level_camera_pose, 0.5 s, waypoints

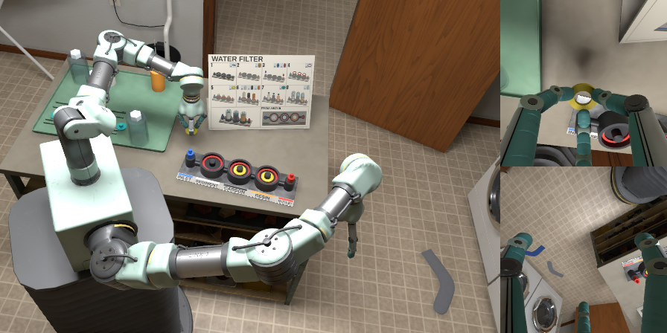R 324 1000 615, 0 100 0, -39 0 92, 142, tips 0 -82 147, 71 41 147, -71 41 147. L -106 1227 1164, -1 100 0, 84 0 54, 29, tips 0 21 146, 21 -11 147, -20 -11 147. Base. Camera 1321, 7 78 63, 100 -9 0
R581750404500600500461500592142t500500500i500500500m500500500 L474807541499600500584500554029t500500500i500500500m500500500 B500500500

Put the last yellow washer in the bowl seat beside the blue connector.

L494806515500600500584500554014t500492496i487507494m513507494
